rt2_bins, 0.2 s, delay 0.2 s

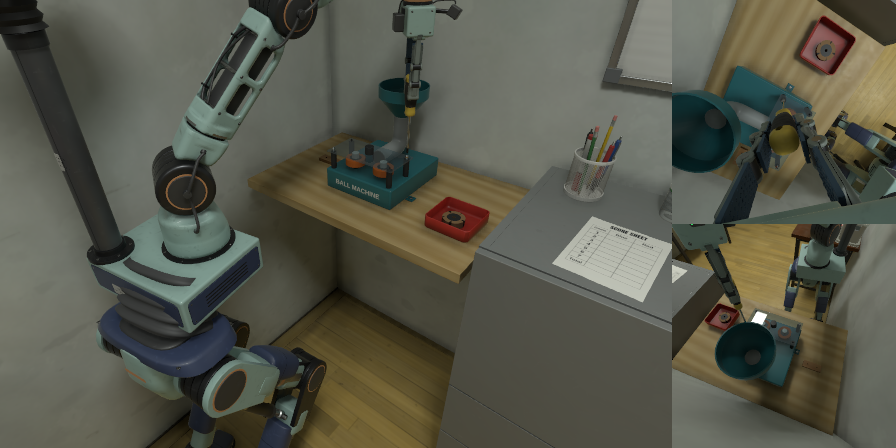R 544 -247 1099, 0 0 -100, -83 -56 1, 32. Base. Camera -446 -622 1425, 70 43 -57, 50 -86 -2

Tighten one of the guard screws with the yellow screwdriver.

0 128 128 122 128 128 128 213 128 128 128
